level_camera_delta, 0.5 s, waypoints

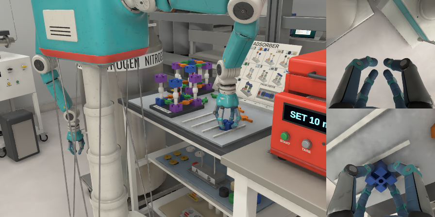R 225 469 1111, 0 100 1, 77 0 -64, 38, tips 0 -25 124, 27 0 123, 0 26 123, -26 0 124. L -489 769 1508, 0 100 0, 76 0 -64, 20, tips 0 17 123, 17 0 123, 0 -17 123, -17 0 123. Base. Camera 1361, -1 34 94, 100 4 0

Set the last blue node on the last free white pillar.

R497443506500500500482t500514494i483500492m500481492r518500492 L500500500500500500499t500500500i500500500m500500500r500500500 B500500500
